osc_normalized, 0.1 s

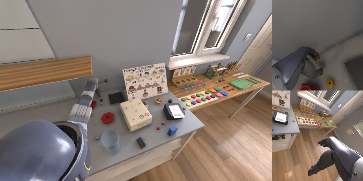R 400 -377 341, 0 0 -100, 100 0 0, 96, tips 15 -12 123, 21 106 124, 4 106 125, -13 107 122, -28 104 102. L 550 691 41, 0 0 -100, -52 -85 0, 36, tips 15 -22 124, 24 -73 125, 6 -72 125, -10 -40 66, -21 -39 59. Base. Head 28 39. Camera 108 41 657, 68 37 -64, 48 -88 0

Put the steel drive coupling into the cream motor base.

[0.000, 0.000, 0.000, 0.000, 0.000, 0.000, -1.00, 0.000, 0.000, 0.000, 0.000, 0.000, 0.000, 0.000, 0.000, 0.000, 0.000, 0.000, 0.000, 0.000, 0.000, 0.000, 0.000, 0.006, -0.045, 0.009, 0.010, 0.000, 0.52, 0.008, -0.079, -0.020, -0.006, 0.032, -0.007, 0.000, 0.030, -0.015, 0.000, -0.006, -0.007, -0.005, 0.000, -0.007, 0.000, 0.000, 0.000, 0.000, 0.000]
